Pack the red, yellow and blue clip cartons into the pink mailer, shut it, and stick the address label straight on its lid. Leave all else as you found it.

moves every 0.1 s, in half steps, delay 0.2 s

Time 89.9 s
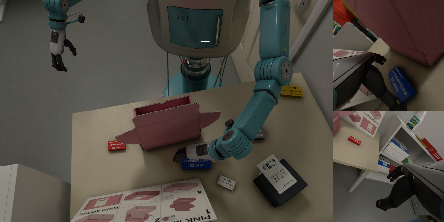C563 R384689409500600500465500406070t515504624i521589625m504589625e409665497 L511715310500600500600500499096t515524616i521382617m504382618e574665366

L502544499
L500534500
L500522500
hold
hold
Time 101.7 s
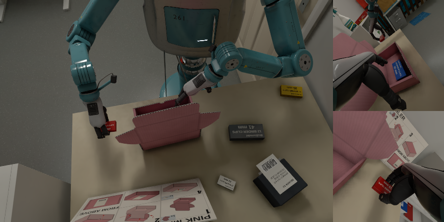C563 R427700337500600500513500401035t515521624i520570625m504571625e397673425 L508694362500600501590500543096t515519619i521389622m504387621e595675384

B490442542
B490439544
B490439545
B490441543
B490446540
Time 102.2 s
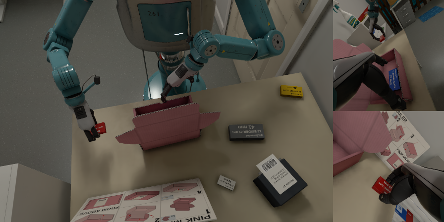C563 R416700334500600500529500404035t515521624i520570625m504571625e373673416 L492694372500600500582500557096t515519619i521389622m504387621e575675408

B491453534
B493462528
B495473520
B497485512
hold
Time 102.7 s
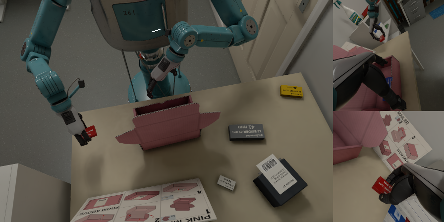C563 R409700331500600500540500408035t515521624i520570625m504571625e356673406 L480694378500600500574500567096t515519619i521389622m504387621e558675423

hold
hold
Rt500518496i500488498
hold
hold
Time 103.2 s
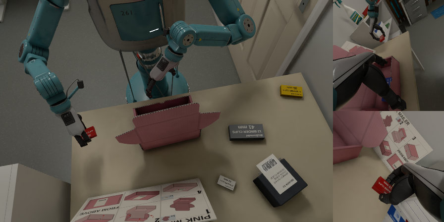C563 R409700331500600500541500409035t515521624i521570625m504571625e356673406 L480694378500600500574500568096t515519619i521389622m504387621e557675424

hold
Li500497498
Lt500499501i500498499
Lt500497502i500501500m500503501
Lt500494503i500503501m500505503
Lt500494503i501503501m500506503
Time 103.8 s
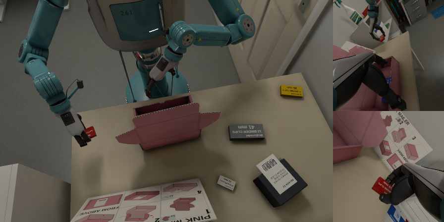C563 R409700331500600500541500409035t514521624i521570626m504571625e356673406 L480694378500600500574500568096t515518620i521391623m504387622e557675424

Lm500504503
hold
hold
Li500496499
R506500503 L508500498t500496501i500502500m500505500
R523498508500502500500 L526500494502496499500t500490501i500508500m500510499
